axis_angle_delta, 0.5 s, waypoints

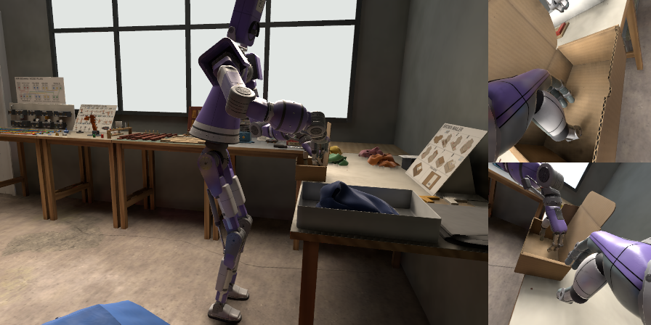R 427 -207 920, -1 27 -96, 28 92 26, 45, tips 15 17 125, 24 77 125, 6 77 125, -10 40 66. L 406 5 824, 4 5 -100, -70 71 1, 44, tips 15 -18 124, 24 -76 125, 6 -76 125, -10 -40 66. Base. Camera 415 -1579 1165, -21 96 -20, 98 22 2

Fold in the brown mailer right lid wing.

right position: 6.2 -0.1 -0.7; rotation: 0.77 0.31 -0.56 10.7; gripper: 4.5; thumb: 0.0 -0.1 0.0; index: 0.0 0.0 0.0; middle: 0.0 0.0 0.0; ring: 0.0 0.0 0.0
left position: -0.1 0.1 -1.9; rotation: -0.64 -0.73 0.25 0.2; gripper: 4.4; thumb: 0.0 0.0 0.0; index: 0.0 0.0 0.0; middle: 0.0 -0.1 0.0; ring: 0.0 0.0 0.0
base: 0.0 0.0 0.0
